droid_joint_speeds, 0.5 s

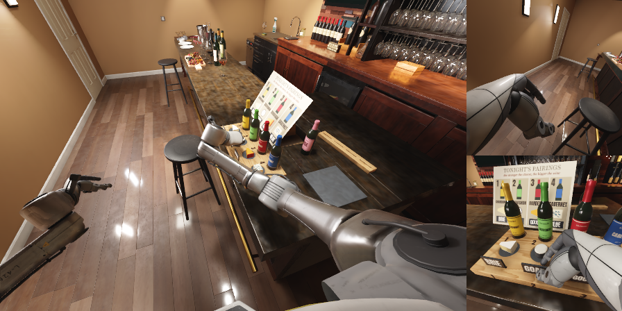R joints 45 11 -31 63 -15 -94 138, 803 -239 58, 57 -2 -82, -9 -100 -3, 4, tips 16 36 134, 17 65 136, 7 47 80, -11 44 71. L joints 21 56 -41 108 5 -51 126, 691 331 86, 51 -49 -70, -70 -72 -1, 29, tips 13 -19 134, 17 -83 136, 7 -47 80, -11 -44 72. Torso joints 930. Base. Head -18 44. Camera 135 -24 633, 68 -23 -69, -31 -95 0

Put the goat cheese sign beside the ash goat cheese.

[-0.01, 0.02, 0.01, 0.10, 0.00, -0.07, -0.05, 0.96, 0.000, 0.000, 0.000, 0.000, 0.000, 0.000, 0.000, 0.000, 0.000, 0.000, 0.000, 0.000, 0.00, 0.00, 0.00, 0.00, 0.00, 0.00, 0.00, 0.68, -0.001, 0.008, 0.000, 0.000, -0.007, 0.000, 0.000, 0.000, 0.000, 0.000, 0.000, 0.000, -0.001, 0.000, 0.000, 0.000, 0.00, 0.00]
